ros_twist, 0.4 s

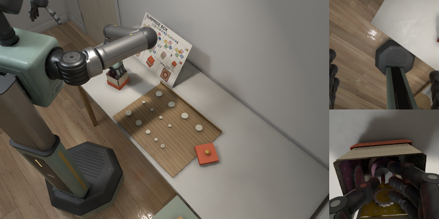R 458 -175 77, 0 0 -100, -27 -96 0, 11, tips 0 -15 145, 23 14 147, 0 14 147, -23 12 147. L 449 183 396, 0 0 -100, 0 -100 0, 126, tips 0 76 145, 23 -74 147, 0 -74 147, -23 -74 147. Base. Camera -494 -779 1252, 55 17 -82, 31 -95 1

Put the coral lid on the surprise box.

right_twist: {linear: {x: -0.001, y: -0.002, z: 0.092}, angular: {x: 0.00, y: 0.00, z: 0.00}}
right_gripper: {position: 0.009}
right_thumb: {thumb_x: 0.000, thumb_y: 0.004, thumb_z: 0.000}
right_index: {index_x: 0.000, index_y: -0.003, index_z: -0.001}
right_middle: {middle_x: 0.000, middle_y: -0.002, middle_z: -0.001}
right_ring: {ring_x: 0.000, ring_y: 0.000, ring_z: 0.000}
left_twist: {linear: {x: -0.001, y: 0.000, z: 0.001}, angular: {x: 0.00, y: 0.00, z: 0.00}}
left_gripper: {position: 0.126}
left_thumb: {thumb_x: 0.000, thumb_y: 0.000, thumb_z: 0.000}
left_index: {index_x: 0.000, index_y: 0.000, index_z: 0.000}
left_middle: {middle_x: 0.000, middle_y: 0.000, middle_z: 0.000}
left_ring: {ring_x: 0.000, ring_y: 0.000, ring_z: 0.000}
cmd_vel: {linear: {x: 0.000, y: 0.000}, angular: {z: 0.000}}
